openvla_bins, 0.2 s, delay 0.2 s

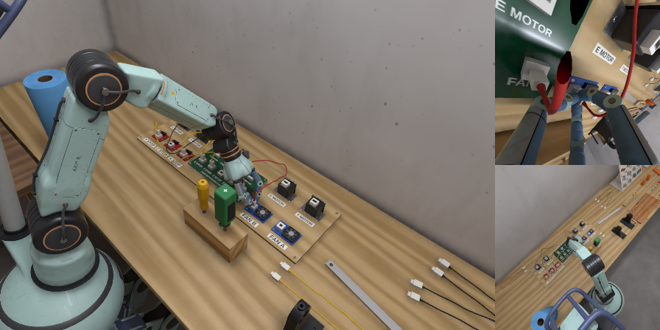R 13 107 1020, 38 87 32, 62 2 -79, 2, tips 0 -6 145, 10 3 146, -9 4 145. Base. Camera 1679, 4 -73 -69

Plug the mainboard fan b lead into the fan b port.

128 128 128 128 128 128 30 128 127 129 128 128 128 128 128 128 128 128 128
